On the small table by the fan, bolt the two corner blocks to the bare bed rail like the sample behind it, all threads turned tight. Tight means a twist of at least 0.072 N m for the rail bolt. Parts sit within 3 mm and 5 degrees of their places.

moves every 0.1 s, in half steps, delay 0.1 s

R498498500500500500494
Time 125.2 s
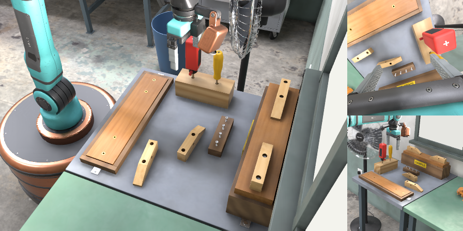C547 R505644441500600500554500584110

R499498494500506498500
R498500482497514495487
R499506467494526491500
R498512457491538490491
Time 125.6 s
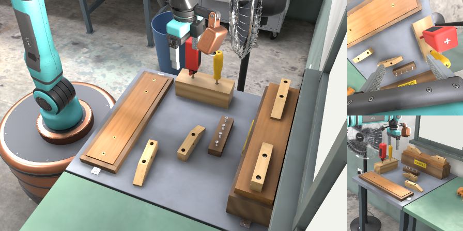C547 R506644440501600499557500582095

R501518451489546488500
R501524449487548489490
R502532448485550487500
R501538451485550489491
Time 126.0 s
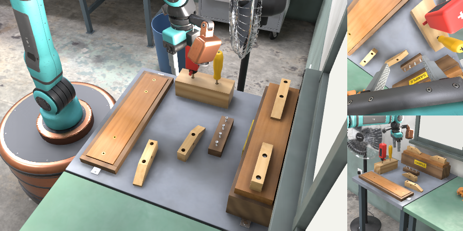C547 R506648432507599492577500564076

R501544452483550489500
R502548456484550491491
R505550458482550492500
R505552460482550492490
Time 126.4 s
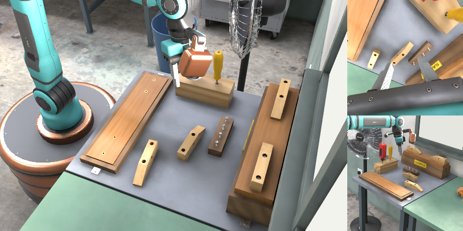C547 R507655424508598481591500540058

R503554460482548494500
R504554462483548496500
R502554465481550496500
R503554467481550498500
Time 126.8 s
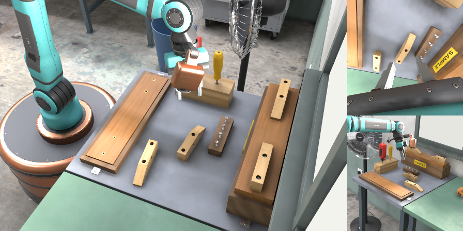C547 R507663419505596472598500518048

R505556468479550499500
R505556468482550500500
R504556472482550502500
R504556474482550504500
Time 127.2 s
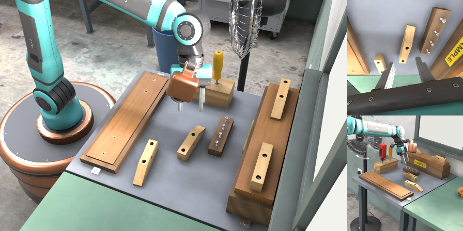C547 R508672414497592462600500491048

R503556479481550504500
R506556482481548506500
R505550487483544506500
R504540491487536505500
